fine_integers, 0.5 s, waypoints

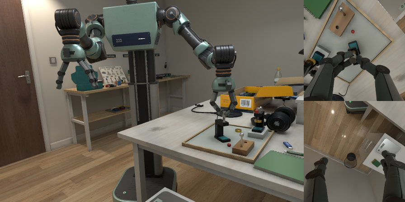R 614 -86 1038, 0 0 -100, 0 100 0, 126, tips 0 -75 146, 12 74 147, -12 74 147. L 456 465 886, 0 0 -100, 7 -100 0, 7, tips 0 12 145, 12 -12 146, -12 -12 146. Base. Camera 1317 338 1108, -96 -19 -19, -18 98 -6
61390,-8605,103751,-5,-31400,18,12610,0,-7489,14559,1151,7363,14674,-1152,7363,14674,45572,46481,88576,-31360,-1123,-31,681,0,1169,14492,1152,-1196,14590,-1151,-1247,14569,0,0,0

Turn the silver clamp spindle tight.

61466,-8522,103728,-4,-31404,11,12610,0,-7487,14559,1152,7360,14675,-1151,7360,14675,45410,46660,88196,-27337,15365,62,0,0,-34,13979,1151,-249,14233,-1152,-395,14290,-2,-3,1
